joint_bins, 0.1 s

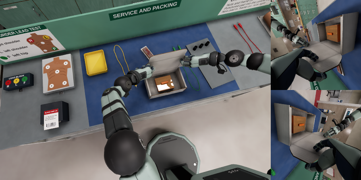R joints 127 17 17 88 -28 -10 -116, 635 -77 171, 74 14 -65, -19 98 0, 49, tips 11 8 104, 19 69 105, 5 69 105, -8 34 55. L joints 128 16 -3 84 -49 -11 -111, 637 157 173, 75 -15 -64, 18 98 -1, 48, tips 12 -9 105, 20 -69 106, 6 -70 105, -8 -34 56. Torso joints 742. Base. Camera 350 261 779, 29 -5 -95, -24 -97 -2

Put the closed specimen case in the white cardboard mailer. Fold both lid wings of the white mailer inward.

134 123 130 139 141 146 140 151 128 128 128 128 128 128 128 128 128 128 128 128 136 122 129 143 141 145 137 151 128 128 128 128 128 128 128 128 128 128 128 128 128 128 128 128
